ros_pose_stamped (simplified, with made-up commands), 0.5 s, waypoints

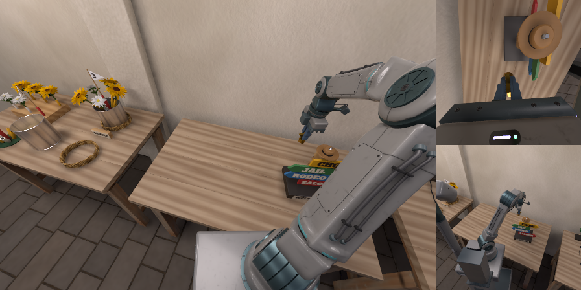R 508 -218 290, 2 0 -100, -100 2 -2, 8. Base. Camera 2 149 804, 66 0 -75, -1 -100 0
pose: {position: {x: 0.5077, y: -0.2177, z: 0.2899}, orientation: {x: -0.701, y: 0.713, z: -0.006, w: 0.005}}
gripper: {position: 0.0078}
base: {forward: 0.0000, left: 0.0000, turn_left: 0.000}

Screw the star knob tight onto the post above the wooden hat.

pose: {position: {x: 0.4485, y: -0.2739, z: 0.3644}, orientation: {x: -0.771, y: 0.637, z: -0.004, w: 0.003}}
gripper: {position: 0.0002}
